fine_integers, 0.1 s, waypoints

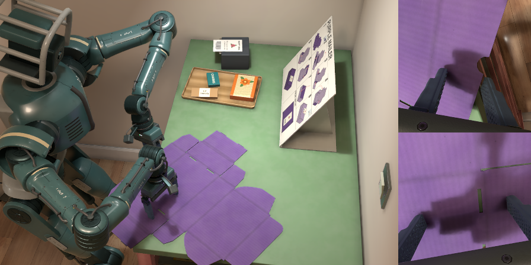R 403 -143 16, 9 -5 -100, -48 -88 0, 107. L 341 44 13, 27 -20 -94, -77 54 -34, 46. Base. Camera 713 -1127 1391, -13 68 -72, 99 15 -3
40259,-14301,1573,30181,-7740,1484,10659,34069,4441,1311,-13654,26202,-4665,4642,0,0,0

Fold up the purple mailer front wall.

40030,-14271,1195,30253,-7595,1473,10700,34640,4024,3811,-13656,26203,-4673,4414,-33,23,-2
